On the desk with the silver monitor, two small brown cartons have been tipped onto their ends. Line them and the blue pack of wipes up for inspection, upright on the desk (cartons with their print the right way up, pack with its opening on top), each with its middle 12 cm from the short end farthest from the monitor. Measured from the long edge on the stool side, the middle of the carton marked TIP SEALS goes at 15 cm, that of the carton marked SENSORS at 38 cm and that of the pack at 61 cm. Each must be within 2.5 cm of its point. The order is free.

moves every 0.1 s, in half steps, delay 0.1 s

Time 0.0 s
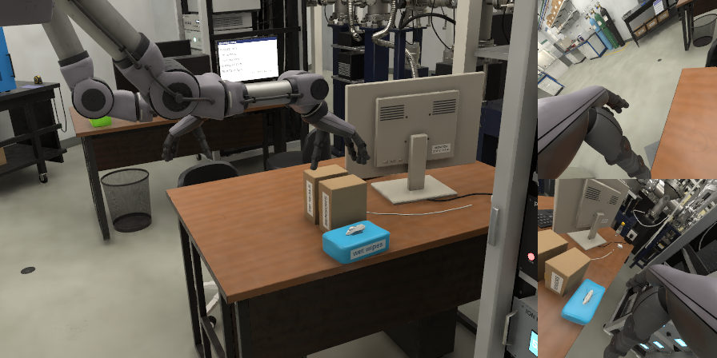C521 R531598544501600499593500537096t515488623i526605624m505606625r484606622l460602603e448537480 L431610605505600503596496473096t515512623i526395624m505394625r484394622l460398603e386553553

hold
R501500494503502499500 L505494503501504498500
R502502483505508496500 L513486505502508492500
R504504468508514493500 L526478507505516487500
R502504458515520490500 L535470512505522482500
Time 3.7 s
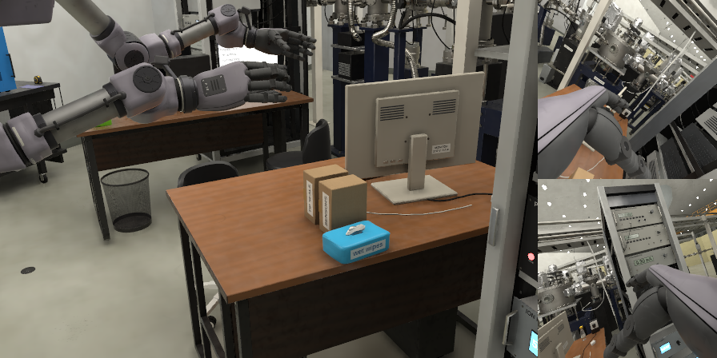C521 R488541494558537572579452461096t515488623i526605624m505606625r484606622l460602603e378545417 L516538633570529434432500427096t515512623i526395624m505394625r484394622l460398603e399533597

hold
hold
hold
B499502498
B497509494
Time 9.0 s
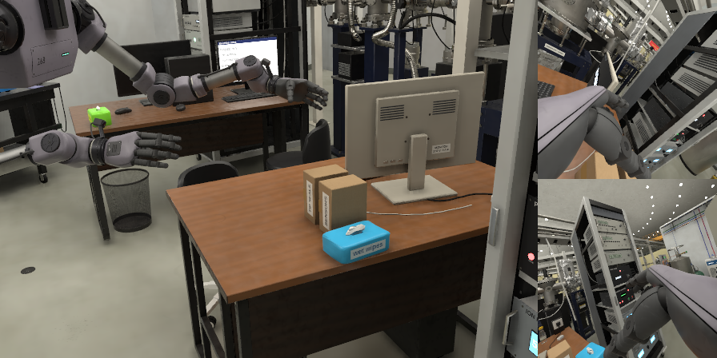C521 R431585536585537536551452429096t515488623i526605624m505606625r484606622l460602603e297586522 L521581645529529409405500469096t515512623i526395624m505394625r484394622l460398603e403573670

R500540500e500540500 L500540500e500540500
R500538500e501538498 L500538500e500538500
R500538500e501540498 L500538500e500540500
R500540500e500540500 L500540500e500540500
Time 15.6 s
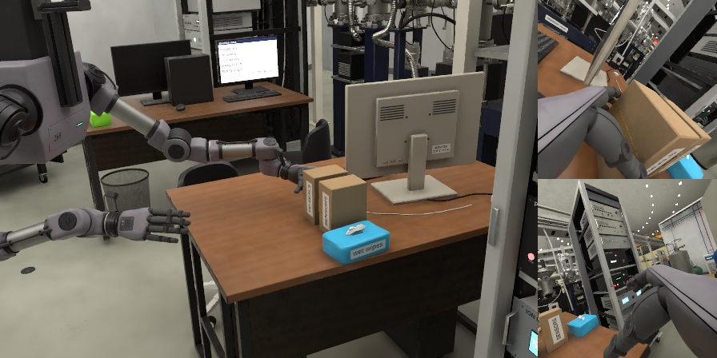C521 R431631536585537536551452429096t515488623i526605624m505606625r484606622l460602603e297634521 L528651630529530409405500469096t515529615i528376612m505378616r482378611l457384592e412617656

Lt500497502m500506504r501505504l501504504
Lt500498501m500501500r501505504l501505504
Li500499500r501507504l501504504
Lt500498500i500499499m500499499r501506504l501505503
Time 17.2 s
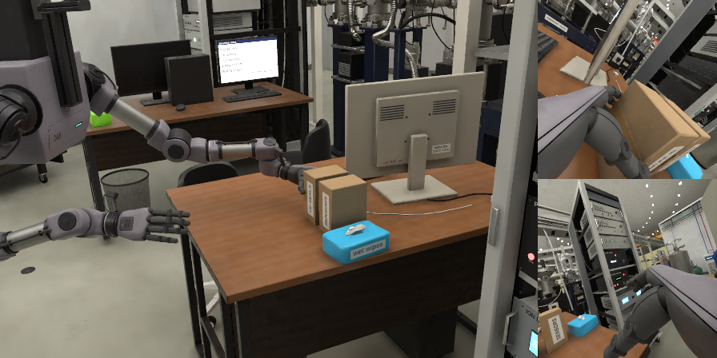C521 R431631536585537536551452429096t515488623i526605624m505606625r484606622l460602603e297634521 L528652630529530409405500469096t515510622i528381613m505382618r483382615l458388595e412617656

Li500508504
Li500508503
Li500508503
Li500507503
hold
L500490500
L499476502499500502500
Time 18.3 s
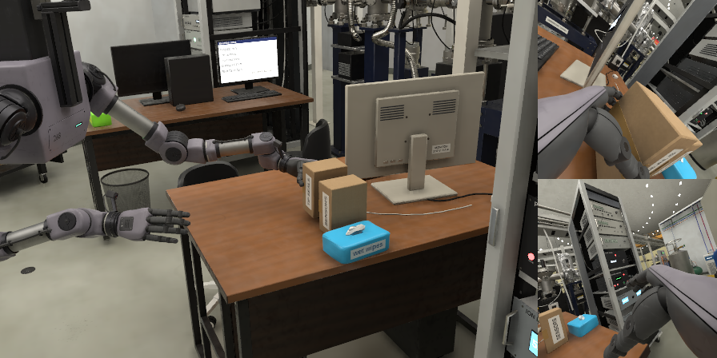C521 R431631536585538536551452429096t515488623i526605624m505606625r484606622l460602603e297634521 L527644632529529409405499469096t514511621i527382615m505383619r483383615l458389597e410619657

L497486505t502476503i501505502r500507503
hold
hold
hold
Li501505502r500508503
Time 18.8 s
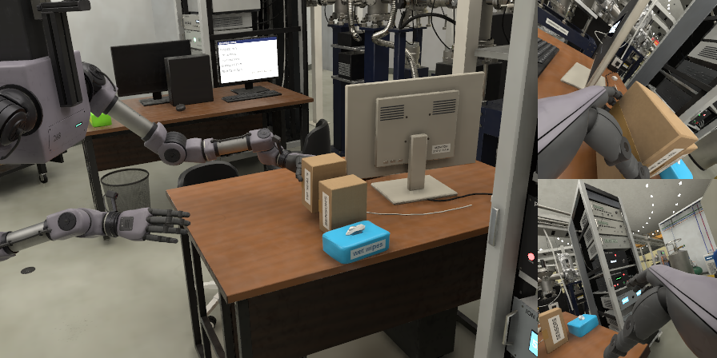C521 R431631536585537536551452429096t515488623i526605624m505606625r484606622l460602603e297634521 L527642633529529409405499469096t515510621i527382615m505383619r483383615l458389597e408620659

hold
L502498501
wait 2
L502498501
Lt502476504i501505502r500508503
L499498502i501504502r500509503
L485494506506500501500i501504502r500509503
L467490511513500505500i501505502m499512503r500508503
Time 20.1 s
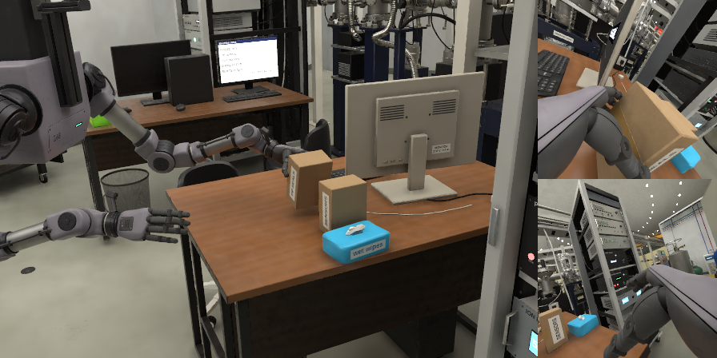C521 R431631536585538536551452429096t515488623i526605624m505606625r484606622l460602603e297634521 L514639638527547416405499468096t515511621i527382615m505383619r483384616l458389597e398628662

L419478529534502514500i501504501r500509503
L419482529534502514500i501504501r500509503
L421486528532502513500i501504502m499513503r500509503
L419488527532502513500i501504502r500509503
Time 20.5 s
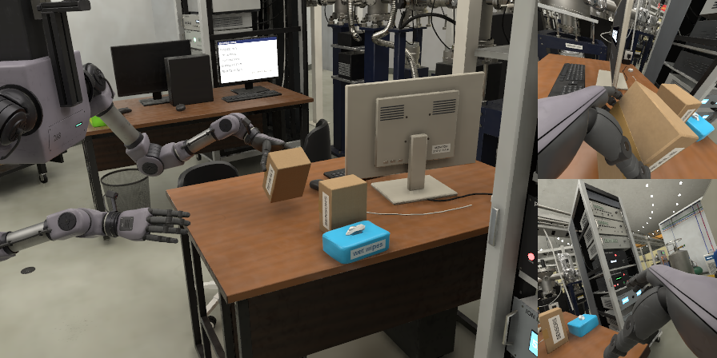C521 R431631536585538536551452429096t515488623i526605624m505606625r484606622l460602603e297634521 L496636646522570432406497467096t516511622i527382614m505383619r483384616l458389597e386632668

L419490529533502515500i501504502m499512503r500509503
L420494530533502515500i501504501r500509503
L421496528534502514500t500475503i501504501m499512502r500509503
L419500527534502514500i501504501m499512502r500509503
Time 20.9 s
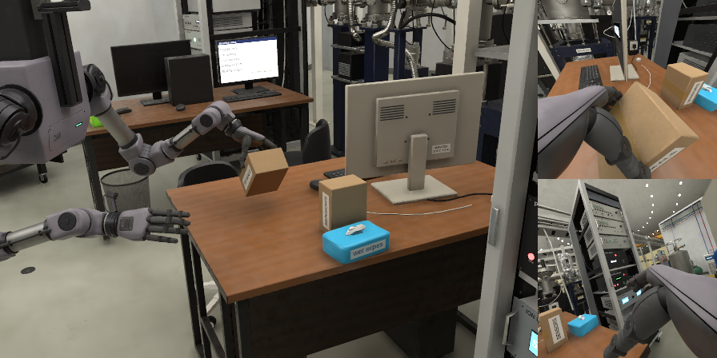C521 R431631536585538536551452429096t515488623i526605624m505606625r484606622l460602603e297634521 L478635653514586451406496466096t516511622i527382614m505383619r483384616l458389597e378634674

L419506527533502515500i501504502r500509504
L419508529534502516500i501504502r500509504
L421512528534502516500i502504502r500510504
L422516526533502515500t499476503i502504502r500511504
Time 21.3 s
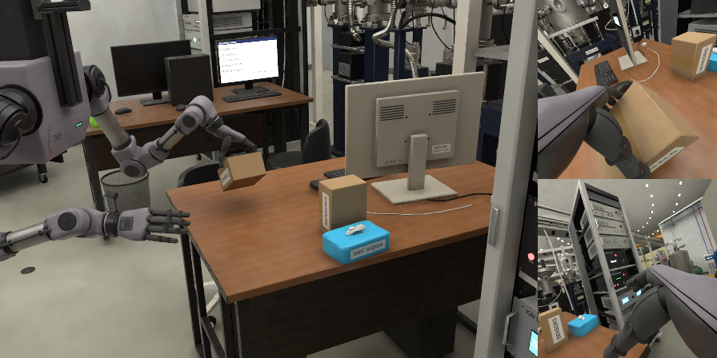C521 R431631536585538536551452429096t515488623i526605624m505606625r484606622l460602603e297634521 L459636660505597475407496465096t516511621i527382614m505383619r483384616l458389597e369636676

L419520527534502516500i502504502r500511504
L419520527534500516500i502504502r500511504
L422522526533500515500i502504502r500510504
L422524526533502515500i502504502r500510503
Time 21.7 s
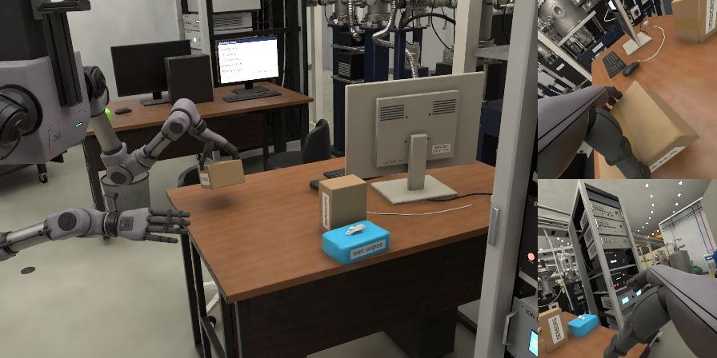C521 R431631536585538536551452429096t515488623i526605624m505606625r484606622l460602603e297634521 L441640667495600500407495463096t516511621i527382614m505383619r483384617l458389597e359640669

L427534526533502515500i502504502r500509503
L438544521527502513500t498476503i502504501r500509503
L462552511516502509500i502504501r500509503
L486554504507500504500i502504501r500509503
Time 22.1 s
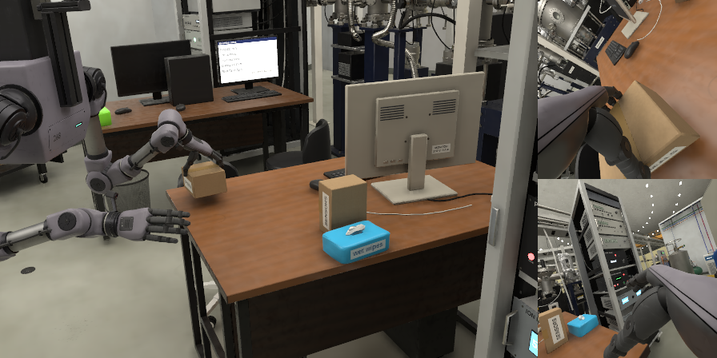C521 R431631536585538536551452429096t515488623i526605624m505606625r484606622l460602603e297634521 L427648672486597520407495462096t516511621i527382614m505383619r483384616l458389597e345643659

L499544502i502504502m500513503r500509503
L502528501i502503502r500510503
L500512500i502503502r500510503
Li502503501r500510504
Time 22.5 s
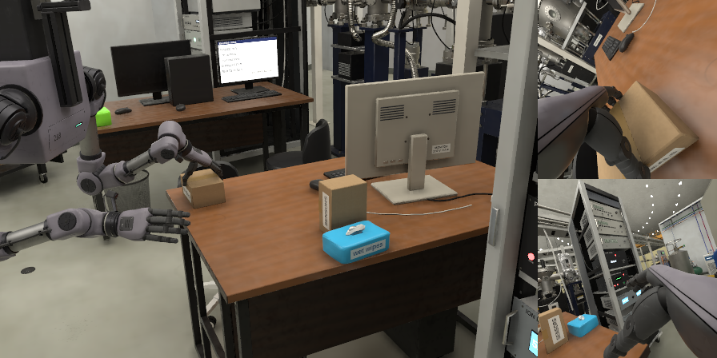C521 R431631536585537536551452429096t515488623i526605624m505606625r484606622l460602603e297634521 L426656673485596522408495462096t515511621i527382614m505383619r483384616l458389597e338643656

Li502503501r500511504
Li502503501r500511504
L499504502t499482503i502502501m500509502r500508503
Lt500494502i501501501m500503501r500502501
L498502499t500501500i500499500m500499500r500499500
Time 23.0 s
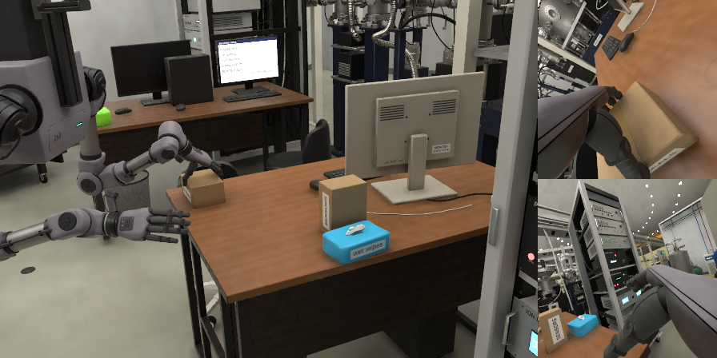C521 R431631536585537536551452429096t515488623i526605624m505606625r484606622l460602603e297634521 L426656673485596522408495462096t515511621i527382614m505383619r483384616l458389597e338643656

Li500499499m500499499r500499499l500499499
Li500499499r500499499l500498499
Lt500500501i500499499m500500499
L500500500t500502500i500497497m500498498r500498498l499497497
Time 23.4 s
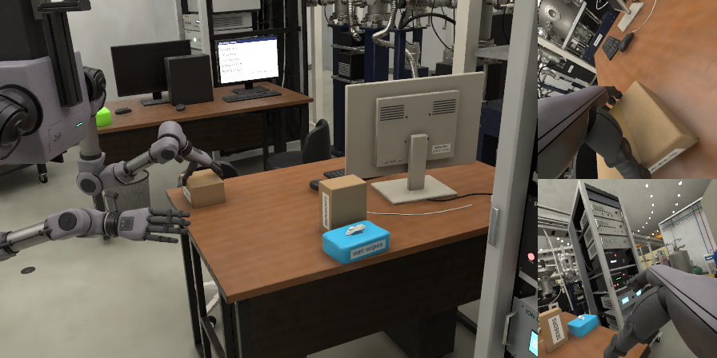C521 R431631536585537536551452429096t515488623i526605624m505606625r484606622l460602603e297634521 L426657673485596522408495462096t515514621i528380613m505381618r483382615l458388596e337643656

Lt500508498i501491493m500494494r500497496l498492493
L500496500t500518487i501490492m500488489r499488489l497489489
L500482500t500519487m500490491r498486488l497488486
L502462501502500501500t500514490i500496498m500491493r499489491
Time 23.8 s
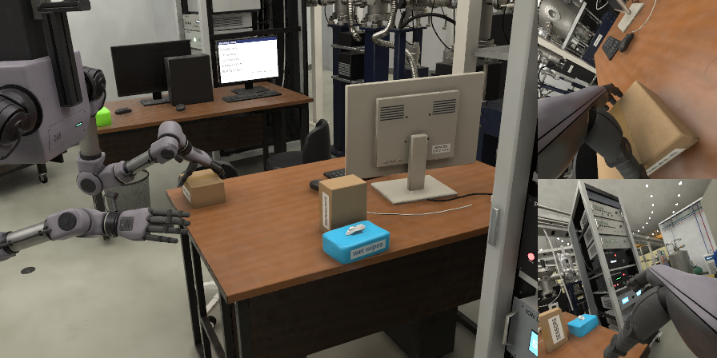C521 R431631536585537536551452429096t515488623i526605624m505606625r484606622l460602603e297634521 L426656673485596522408495462096t515525617i529371606m505373610r482374608l456381589e338643656

L503436504503500499500t500511491i500498499l499496495
L508420507505500496500l499497496
L518422517512500486500
L528428524520500479500
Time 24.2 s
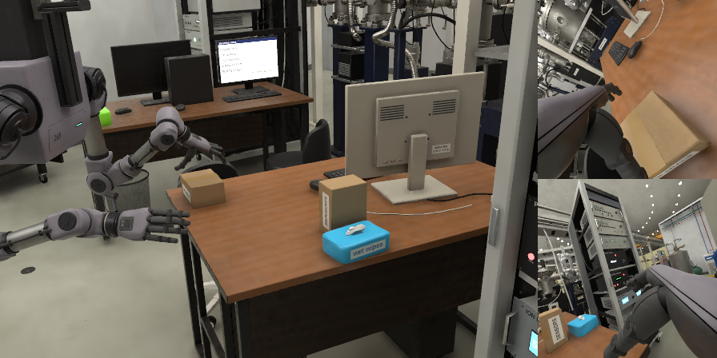C521 R431631536585537536551452429096t515488623i526605624m505606625r484606622l460602603e297634521 L427644674487596524407497462096t515537608i529368605m505367606r481367602l455376583e345644657

L532436529525500475500
L533444532526500473500
L535446532526500473500
L532450529522500476500
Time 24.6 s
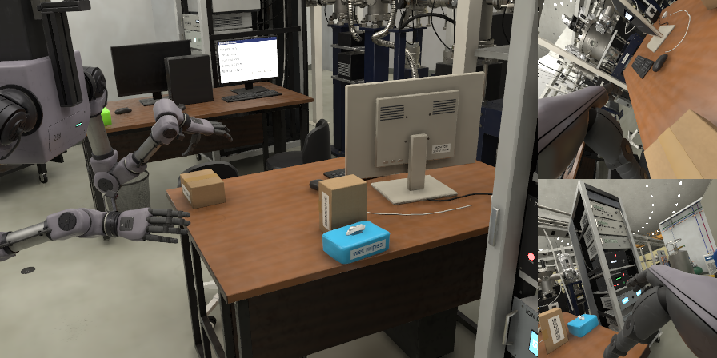C521 R431631536585537536551452429096t515488623i526605624m505606625r484606622l460602603e297634521 L435627681507590542410523464096t515537607i529368604m505366606r481367602l455375581e351643659

L524462522517500482500
L516476516514500487500
L507488508
hold
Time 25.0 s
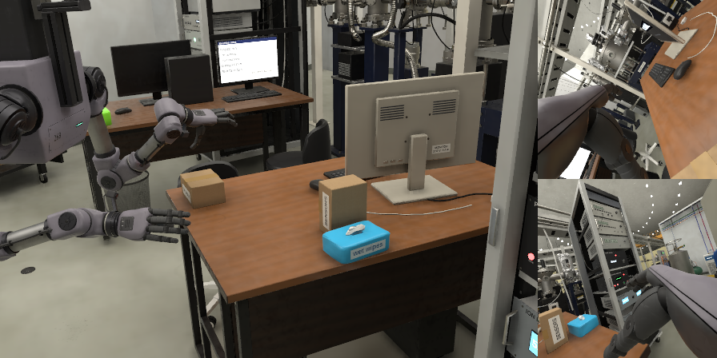C521 R431631536585537536551452429096t515488623i526605624m505606625r484606622l460602603e297634521 L440620686517583553413538468096t515537607i529368604m505366606r481367602l455375581e352643663

hold
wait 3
L500502500
L498502499
hold
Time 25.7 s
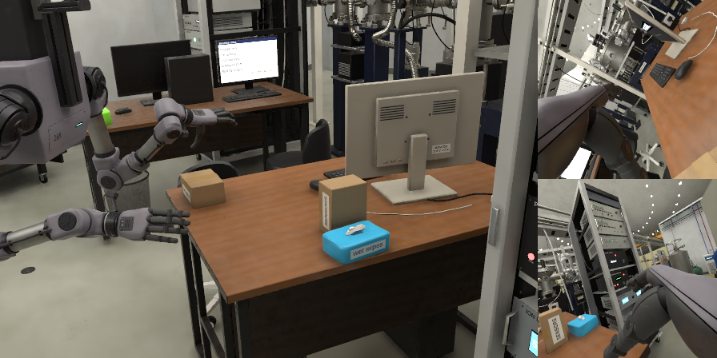C521 R431631536585537536551452429096t515488623i526605624m505606625r484606622l460602603e297634521 L440620686517583553414539468096t515537607i529368604m505366606r481367602l455375581e352642663

hold
hold
B502497500
B507488500
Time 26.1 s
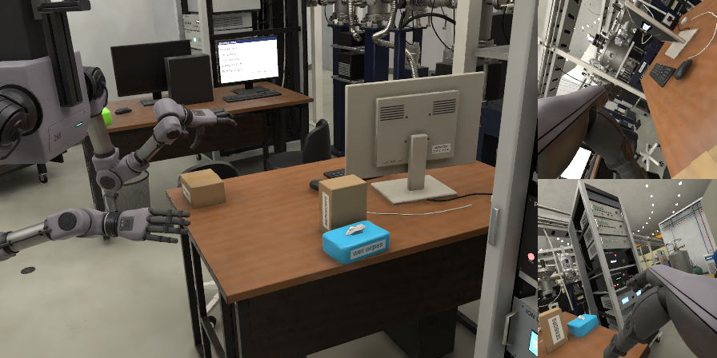C521 R431631536585537536551452429096t515488623i526605624m505606625r484606622l460602603e297634521 L440620686517583553414539468096t515537607i529368604m505366606r481367602l455375581e352642663

B514476500
B520465500
B525456500
B528450500
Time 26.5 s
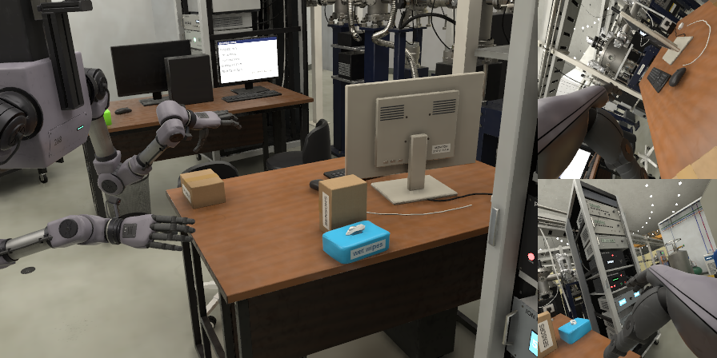C521 R436631524586537536551452428096t515488623i526605624m505606625r484606622l460602603e302634512 L445620674518583553414539468096t515537607i529368604m505366606r481367602l455375581e356642653

B529449500
B529450499
B526456499
B521464500
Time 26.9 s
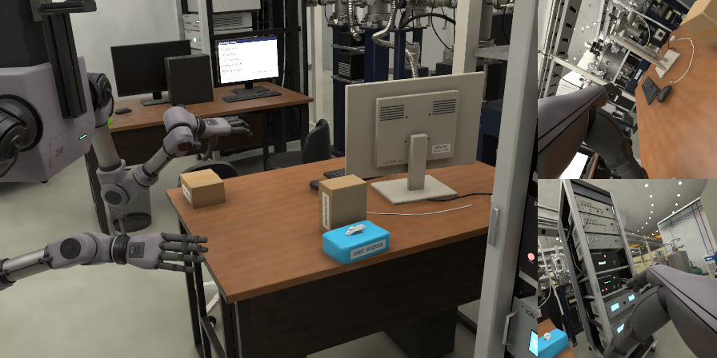C521 R445631502586537536551452429096t515488623i526605624m505606625r484606622l460602603e312634488 L455620652518583553414539468096t515537607i529368604m505366606r481367602l455375581e366642629

B515474500
B508487500
hold
hold
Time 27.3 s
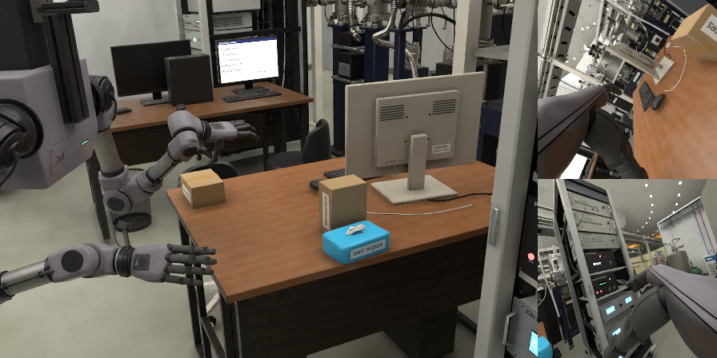C521 R451631489585537536551452429096t515488623i526605624m505606625r484606622l460602603e317634475 L461620639518583553414539468096t515537607i529368604m505366606r481367602l455375581e372643616

hold
hold
hold
hold
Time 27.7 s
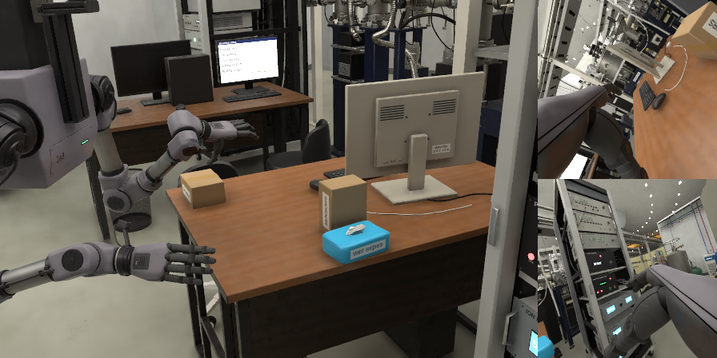C521 R451631490586537536551452428096t515488623i526605624m505606625r484606622l460602603e317634475 L460620640518583553413539468096t515537607i529368604m505366606r481367602l455375581e372642617

hold
hold
hold
L510502499494502499500
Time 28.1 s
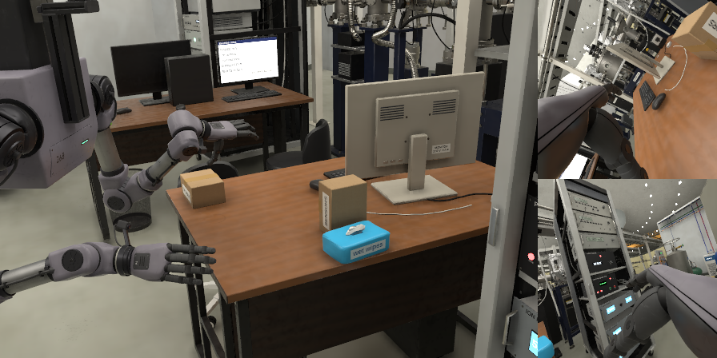C521 R451631490585537536551452428096t515488623i526605624m505606625r484606622l460602603e317634475 L460620640518583553413539468096t515537607i529368604m505366606r481367602l455375581e372642617

L521506495486504497500
L532510495477504497500
L542514493471506495500
L548514492467508494500
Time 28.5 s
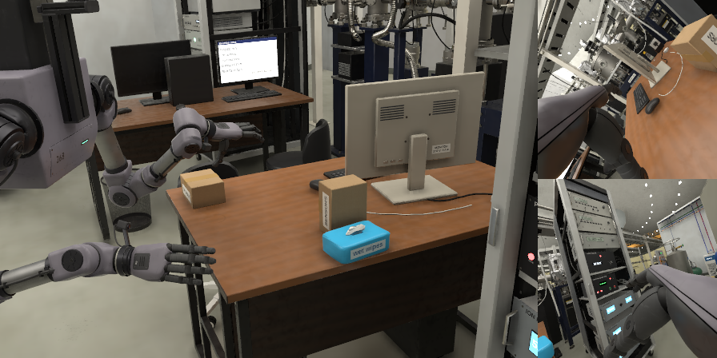C521 R451631490585537536551452428096t515488623i526605624m505606625r484606622l460602603e317634475 L466622638521589541413536465096t515537607i529368604m505366606r481367602l455375581e375641622

L549514490465508493500
L550516488464508494500
L550516488464508494500
L549516490465508493500
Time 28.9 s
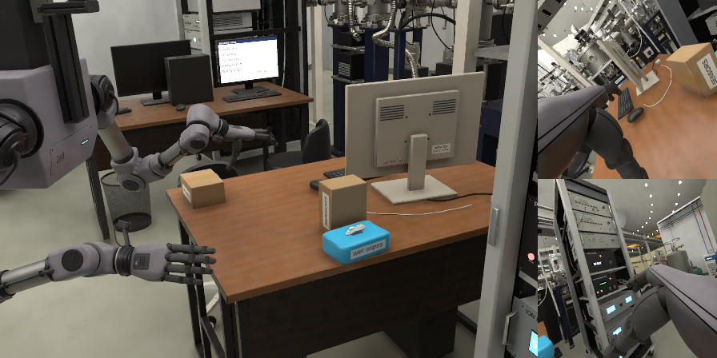C521 R451631490585537536551452428096t515488623i526605624m505606625r484606622l460602603e317634475 L477626635526595515413530462096t515537607i529368604m505366606r481367602l455375581e378634638

L550518491465508493500
L550520491463508493500
L551518489463508493500
L551518489464508492500
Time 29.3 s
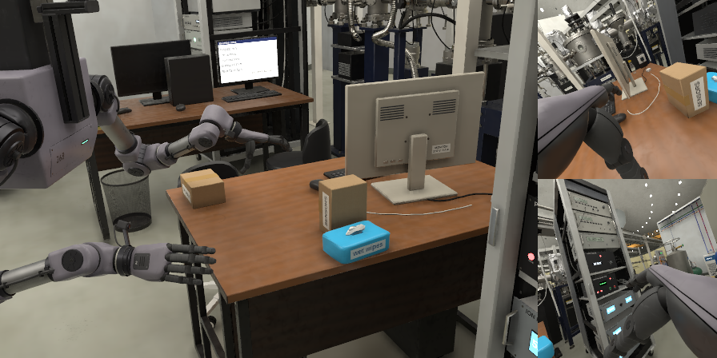C521 R451631490585537536551452428096t515488623i526605624m505606625r484606622l460602603e317634475 L487629632529595492412524460096t515537607i529368604m505366606r481367602l455375581e380626650

L551520489464508492500
L550520491465508493500
L550520491465508493500
L551520489464508492500
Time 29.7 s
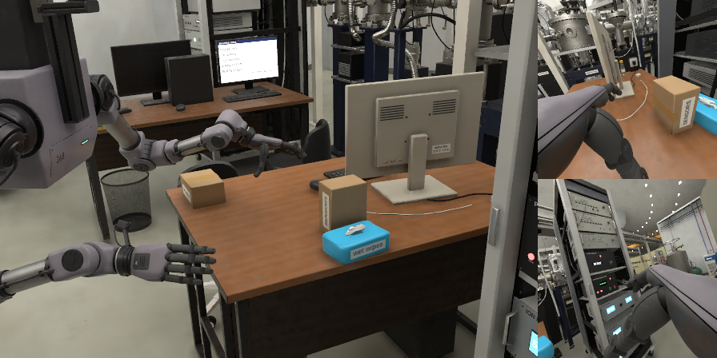C521 R451631490586537536551452428096t515488623i526605624m505606625r484606622l460602603e317634475 L500634629532586461410516460096t515537607i529368604m505366606r481367602l455375581e384623652

L550520488465506493500
L551522489465506493500
L551522489465506493500
L553522490465508493500
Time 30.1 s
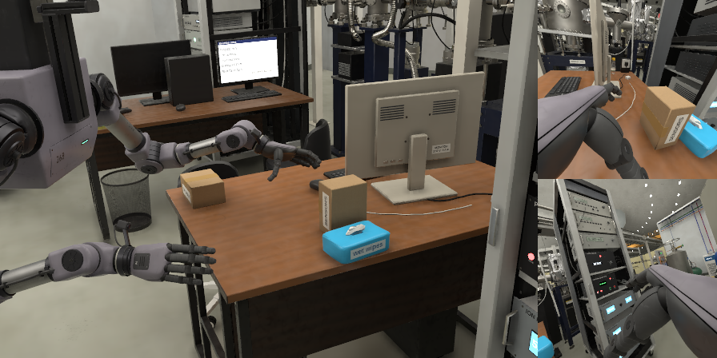C521 R451631490586537536551452428096t515488623i526605624m505606625r484606622l460602603e317634475 L509637626533573441408510461096t515537607i529368604m505366606r481367602l455375581e390624649

L551522489465508493500
L551522489465506493500
L551524489467506494500
L550524488469506495500
